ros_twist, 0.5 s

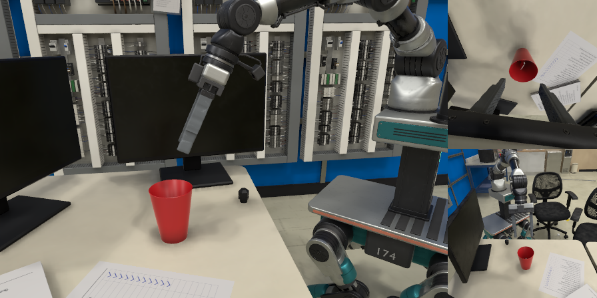R 336 704 220, 25 36 -90, -69 71 9, 77. Camera -124 1160 416, 58 -75 -31, -79 -61 -1

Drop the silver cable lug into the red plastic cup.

finished: true
